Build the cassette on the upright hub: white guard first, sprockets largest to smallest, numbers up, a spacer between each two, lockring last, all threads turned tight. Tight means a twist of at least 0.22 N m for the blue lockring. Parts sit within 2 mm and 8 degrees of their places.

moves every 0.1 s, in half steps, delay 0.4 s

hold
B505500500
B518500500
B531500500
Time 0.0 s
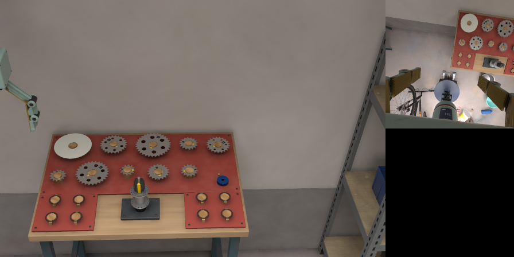C541 R371736517500600500600500504176e381589418

B538500500
B535500500
B522500499
hold
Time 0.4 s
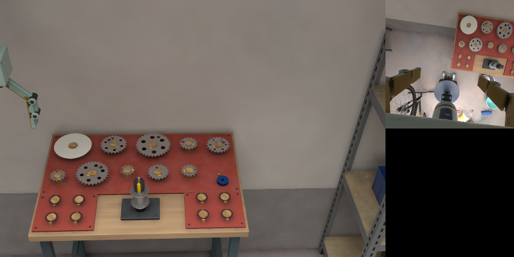C541 R371736522500600501600500504176e381589420

hold
hold
hold
hold
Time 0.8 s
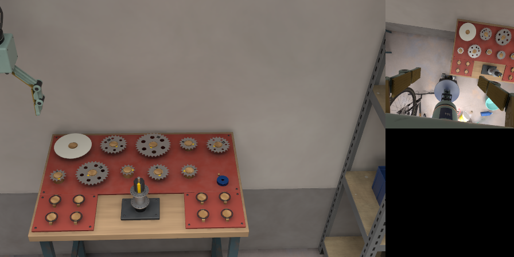C541 R371736535500600499600500504176e380589435

hold
R502510509
R507522518500500500479
R514540533
R517554544500502500500
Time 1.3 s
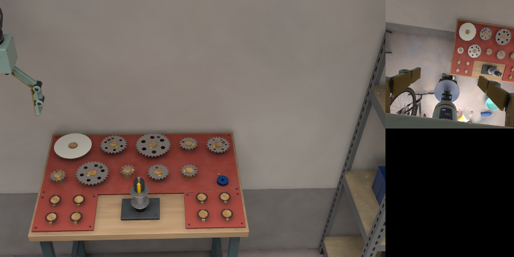C541 R371736534500600500600500504176e380589435

R521568557500506500500
R524576564502510500500
R525580568502514498500
R525580566502518498500
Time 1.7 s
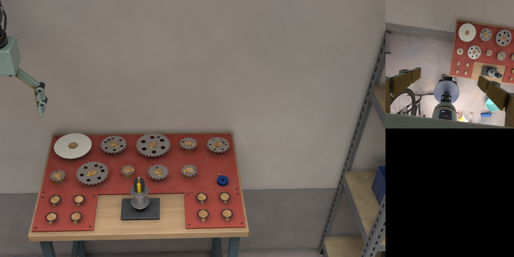C541 R372741538500600500600500504171e381591441

R525580568504520499500
R527580569504518499500
R525578566504518499500
R525580566504518499500
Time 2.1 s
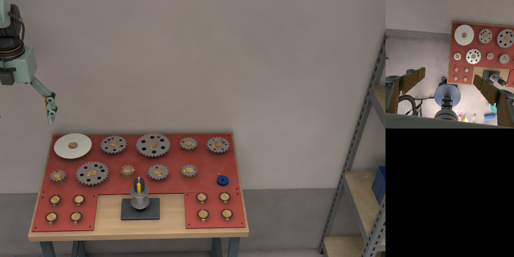C541 R377757552500600498600500496155e382601460

R525580566506518499500
R525580568506520499500
R525578568504520499500
R525580568504518499500
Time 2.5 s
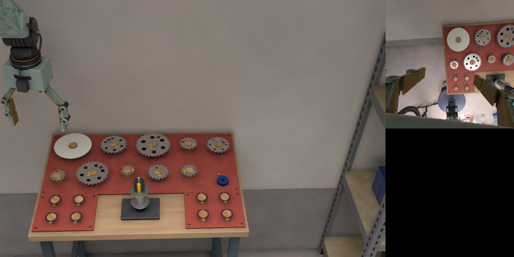C541 R383775567500600497598500482155e384613479

R525582566504518499500
R525580566506518499500
R522578562506514499500
R519576555506510499500
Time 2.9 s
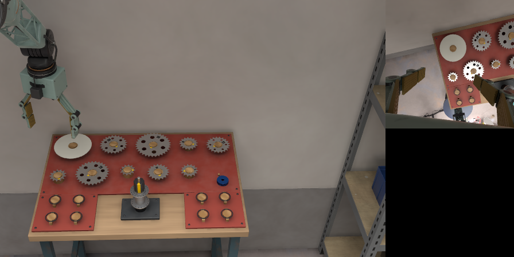C541 R389792582499600498595500468155e388629496

R516570542506506499500
R511558527
R505540513504502499500
R501526504
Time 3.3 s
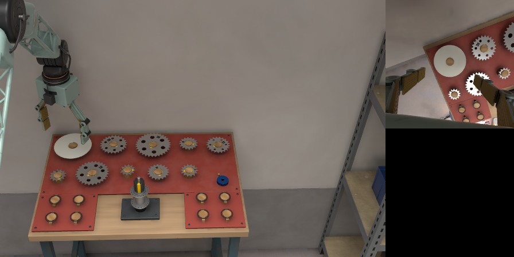C541 R394810596499600497590500456155e391646510

R500512500
R500504500
hold
hold
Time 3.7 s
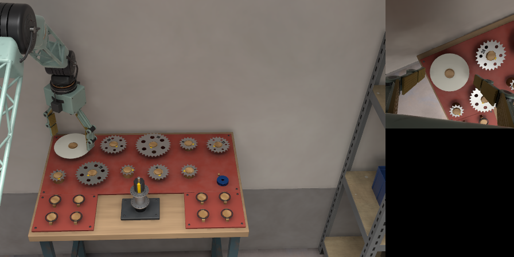C541 R396823602499600498588500453155e393657518

R500506500
R500512500
R500516500
R498514500
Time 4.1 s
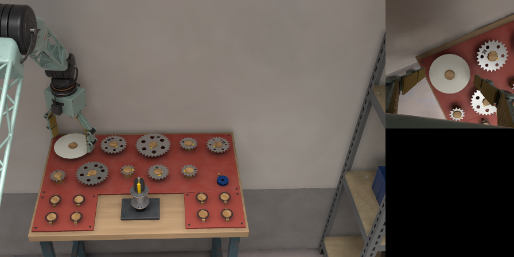C541 R396824602500600500588500453155e393658518

R500510500
R500506500
hold
R500500500500500500479
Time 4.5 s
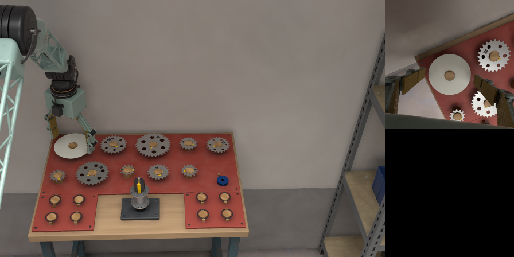C541 R396827602500600500588500453155e393659519

hold
hold
hold
hold
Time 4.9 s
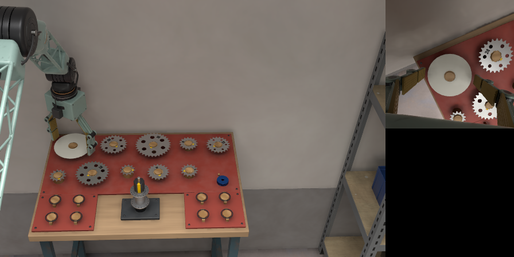C541 R396828602500600500588500453155e393660519

hold
R500498500
R500488498
R503474496
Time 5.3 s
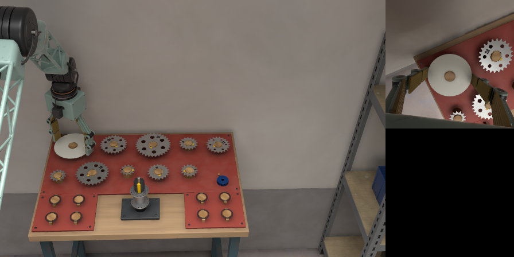C541 R396828602500600500588500453138e393660519

R516460483
R533454466
R552452447
R562454435
R567458430
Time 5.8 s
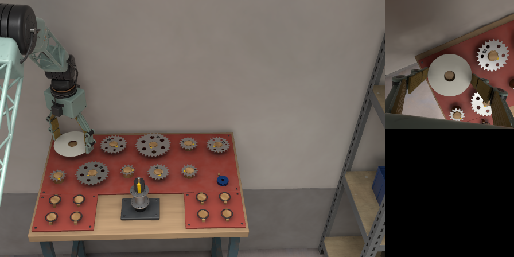C541 R397824602500600500588500453138e393658518

R570460428
R570464428
R570464428
R570464428
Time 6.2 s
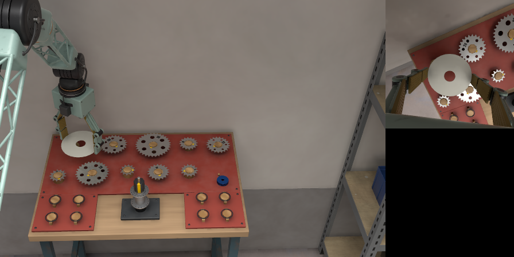C541 R409814589499600502588501453138e399645509

R572462429
R572464429
R570464427
R570464428
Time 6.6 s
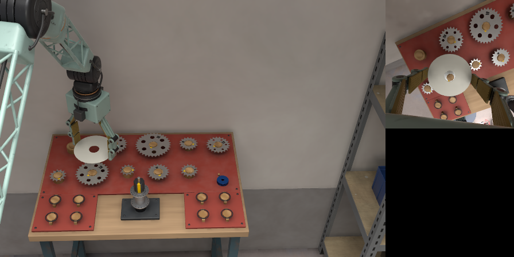C541 R424806573499600502588502453138e408633498

R572464429
R572470427
R572476427
R569486430
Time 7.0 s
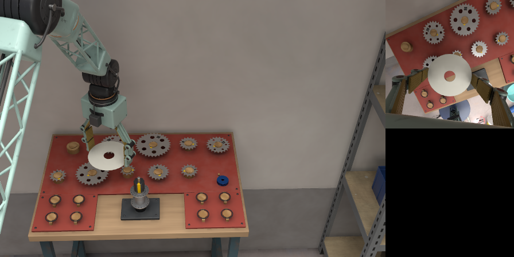C541 R439798557499600501588502453138e417623486

R564498436496500497500
R549518451
R533532468
R517536485
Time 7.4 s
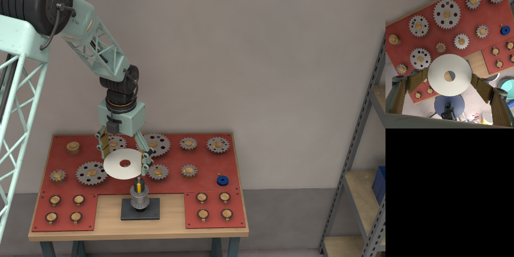C541 R455791541499600501588502453138e425615473

R505528495
R500514500
hold
hold
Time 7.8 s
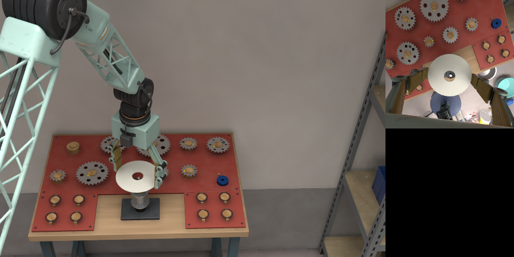C541 R464796531499600501588501453138e433615469

hold
R502502502
hold
R502504502
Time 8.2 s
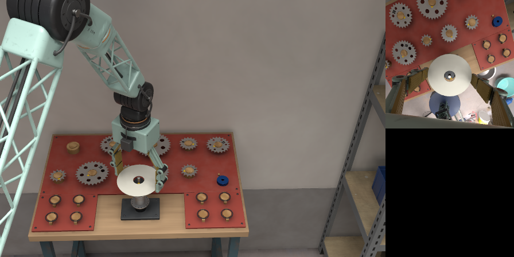C541 R465798531500600500588500453138e434617471

R500506502
R500510500
R500514500
R500516500
R500520500
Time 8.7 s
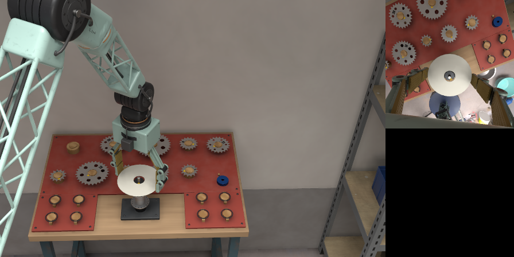C541 R465799531500600500588500453138e434617472

R500522500
R500530500
R500532500
R500532500
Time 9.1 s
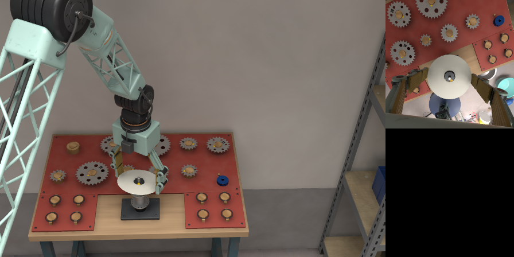C541 R465801531500600500588500453139e435619473

R500532500
R500530500
R500526498
R498522498
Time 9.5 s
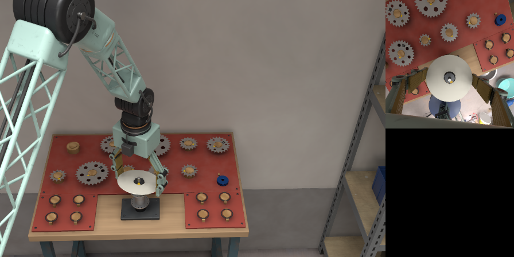C541 R465804531500600500588500453139e436620475

hold
hold
hold
R498500498
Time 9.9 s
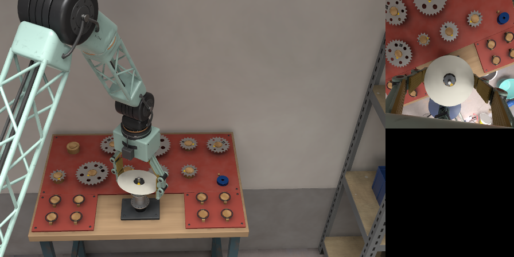C541 R465808532500600500588500453138e437622477

R498484498
R498468498
R498456498
R500460500
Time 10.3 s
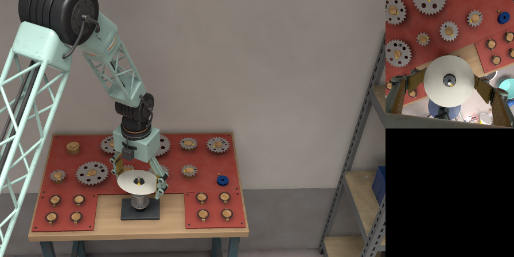C541 R465808532500600500588500453138e437623477

R500474500
R500490500
hold
hold
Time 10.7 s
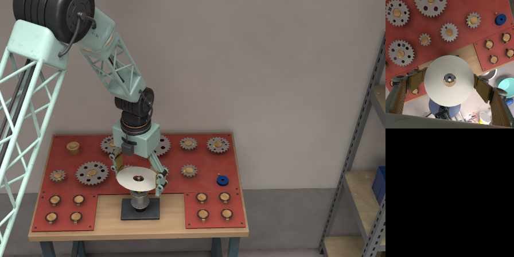C541 R465802531500600500588500453137e435619474

hold
R502502500502508498500
R502504500505520497500
R502506500507536495500
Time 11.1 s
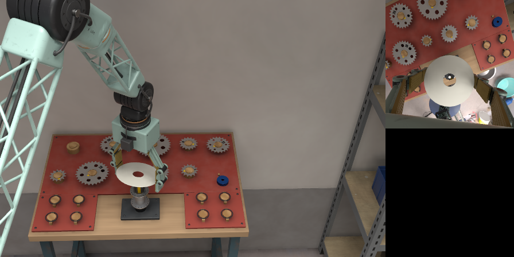C541 R465798531500600500588500453137e434617471

R502508500507550493500
R502510500507554493500
R502508500506550491500
R500508500504546491500
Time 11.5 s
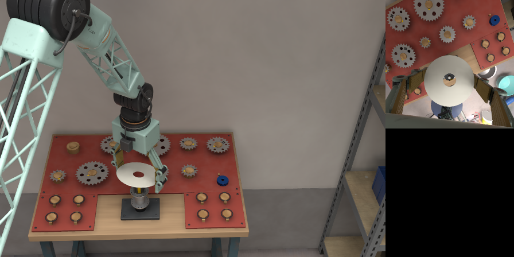C541 R465799531501600501585500447137e434617471

R502508500504546491500
R502508498504544491500
R502508498502544492500
R502508500502544492500
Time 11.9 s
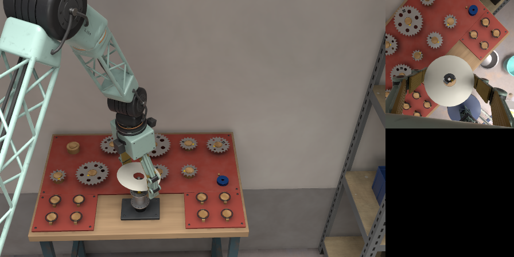C541 R466801531507600505558500418137e432616471

R502508500500544490500
R500508498500546490500
R500508498500548490500
R502508498498540491500
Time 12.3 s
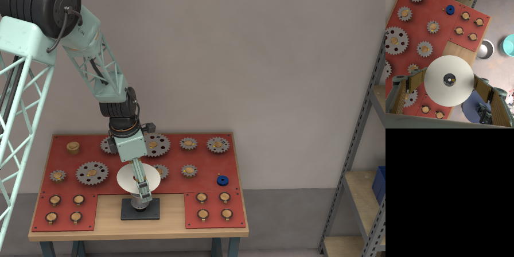C541 R466803531515599504526500403137e429617474

R502504498497526493500
R500502500499514496500
hold
R500500500
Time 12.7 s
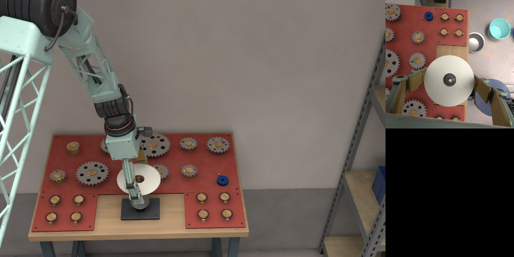C541 R466805531522598498490500400137e426620479

hold
hold
hold
R498500498
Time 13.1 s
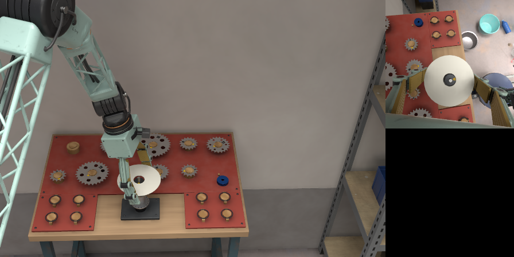C541 R466805531525597493477499403137e425621481

R499500496
hold
hold
hold
hold
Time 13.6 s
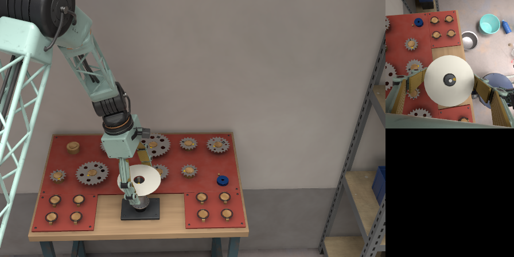C541 R466805531524597493477499403137e425621481

R500502500
R500504500
R500504500
R500506500
R500506500
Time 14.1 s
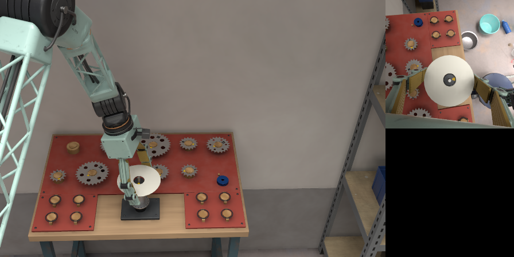C541 R466805530524597493477499403137e425621481

R500508500
R498510500
R500514500
R500516500
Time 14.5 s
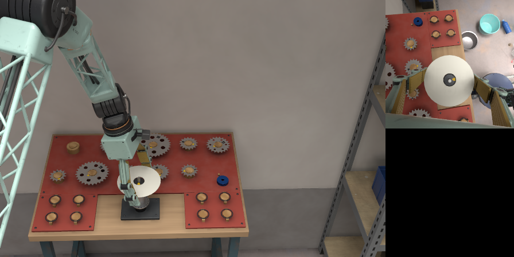C541 R466806530524597493477499403137e425622481

R500516500
R500516500
R500516500
R500516500
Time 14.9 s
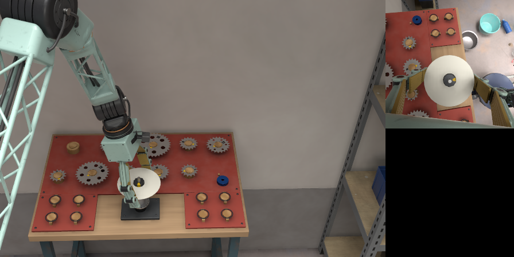C541 R466809530524597493477499403137e425623483

R500514500
R500512500
R500508500
R500506500
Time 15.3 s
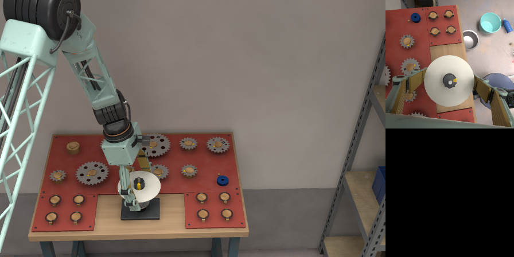C541 R466813530524597493477499403137e426626485

R500504500
hold
hold
R500500500500500500514
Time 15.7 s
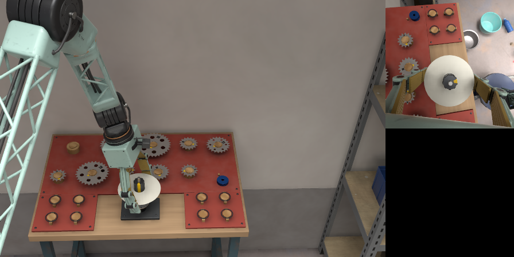C541 R466815530524597493477499403137e427627487

hold
hold
hold
hold
hold
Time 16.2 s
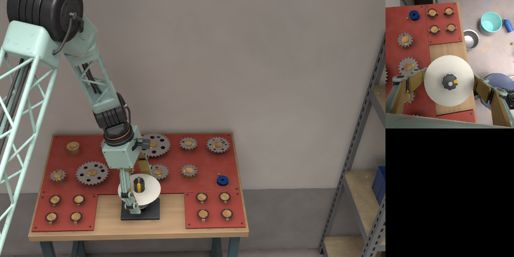C541 R466816530524597493477499403137e427628487

hold
R500490500
R500474500
R500450500501498504500
R500434500500496508500
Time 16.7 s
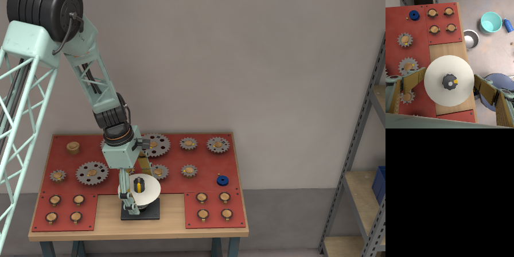C541 R466816530524597493477499403152e427628487

R501424506500488512500
R500428520499480516500
R502446541498474518500
R505468564498466520500
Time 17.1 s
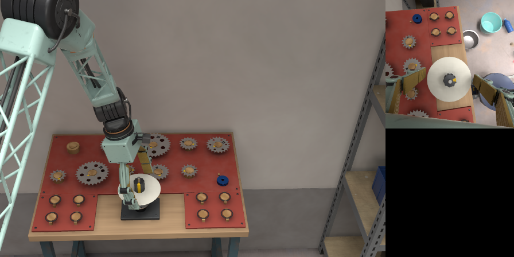C541 R466808530523597494479499402152e426624483

R505490585500458520500
R507508597502454519500
R508520602503452513500
R508528602504452509500
